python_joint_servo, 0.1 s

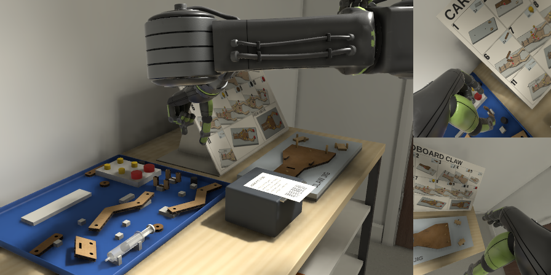R joints 113 8 -79 100 -102 101 -90, 422 62 361, 0 0 -100, 100 0 0, 96, tips 15 -12 123, 21 106 124, 4 106 125, -13 107 122, -28 104 102. L joints 82 84 -95 117 44 -58 73, 465 421 120, 9 0 -100, -91 -40 -8, 31, tips 15 -15 124, 15 -79 126, 7 -44 74, -10 -40 67, -21 -39 60. Torso joints 417. Base. Camera -465 675 450, 90 -28 -33, -29 -96 0
right.servo_j([1.973, 0.140, -1.379, 1.748, -1.785, 1.764, -1.577])
right.gripper.move(0.096)
right.move_thumb(0.015, -0.012, 0.123)
right.move_index(0.021, 0.106, 0.124)
right.move_middle(0.004, 0.106, 0.125)
right.move_ring(-0.013, 0.107, 0.122)
right.move_little(-0.028, 0.104, 0.102)
left.servo_j([1.428, 1.462, -1.653, 2.033, 0.760, -1.020, 1.271])
left.gripper.move(0.031)
left.move_thumb(0.015, -0.015, 0.124)
left.move_index(0.015, -0.079, 0.126)
left.move_middle(0.007, -0.044, 0.074)
left.move_ring(-0.010, -0.040, 0.067)
left.move_little(-0.021, -0.039, 0.060)
torso.move(0.417)
base.move(0.000, 0.000, 0.000)

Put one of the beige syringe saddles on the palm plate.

right.servo_j([1.970, 0.141, -1.381, 1.753, -1.787, 1.762, -1.574])
left.servo_j([1.469, 1.431, -1.695, 1.963, 0.792, -1.084, 1.324])
left.move_index(0.015, -0.078, 0.126)
left.move_ring(-0.010, -0.039, 0.066)
torso.move(0.419)
